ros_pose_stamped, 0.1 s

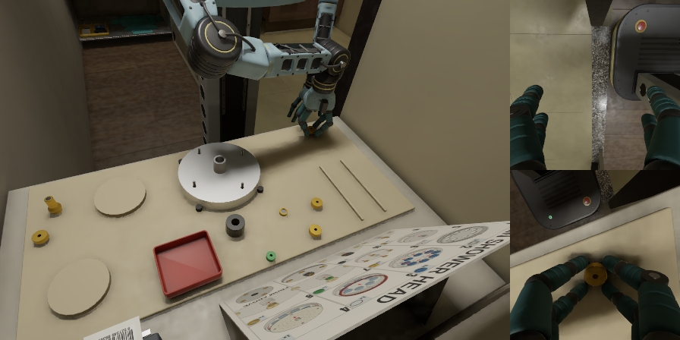R 282 117 829, 0 0 -100, 35 94 0, 15, tips 18 -15 132, 19 16 131, -19 16 131, -19 -16 131. L 0 310 639, 0 0 -100, 0 -100 0, 112, tips 19 66 131, 19 -66 131, -19 -66 131, -19 66 131. Base. Camera 818 -359 1358, -60 33 -73, 41 91 8
right_pose: {position: {x: 0.2822, y: 0.1167, z: 0.8289}, orientation: {x: 0.179, y: 0.984, z: 0.000, w: 0.000}}
right_gripper: {position: 0.0148}
right_thumb: {thumb_x: 0.0183, thumb_y: -0.0150, thumb_z: 0.1316}
right_index: {index_x: 0.0186, index_y: 0.0160, index_z: 0.1313}
right_middle: {middle_x: -0.0186, middle_y: 0.0156, middle_z: 0.1311}
right_ring: {ring_x: -0.0186, ring_y: -0.0163, ring_z: 0.1313}
left_pose: {position: {x: -0.0002, y: 0.3105, z: 0.6393}, orientation: {x: 1.000, y: 0.000, z: -0.001, w: 0.000}}
left_gripper: {position: 0.1117}
left_thumb: {thumb_x: 0.0186, thumb_y: 0.0661, thumb_z: 0.1310}
left_index: {index_x: 0.0186, index_y: -0.0661, index_z: 0.1310}
left_middle: {middle_x: -0.0186, middle_y: -0.0661, middle_z: 0.1310}
left_ring: {ring_x: -0.0186, ring_y: 0.0661, ring_z: 0.1310}
base: {forward: 0.0000, left: 0.0000, turn_left: 0.000}

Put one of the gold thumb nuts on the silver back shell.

right_pose: {position: {x: 0.2820, y: 0.1166, z: 0.8263}, orientation: {x: 0.179, y: 0.984, z: 0.001, w: 0.000}}
right_gripper: {position: 0.0055}
right_thumb: {thumb_x: 0.0183, thumb_y: -0.0092, thumb_z: 0.1316}
right_index: {index_x: 0.0186, index_y: 0.0111, index_z: 0.1313}
right_middle: {middle_x: -0.0186, middle_y: 0.0107, middle_z: 0.1311}
right_ring: {ring_x: -0.0186, ring_y: -0.0104, ring_z: 0.1313}
left_pose: {position: {x: -0.0002, y: 0.3104, z: 0.6393}, orientation: {x: 1.000, y: 0.000, z: -0.001, w: 0.000}}
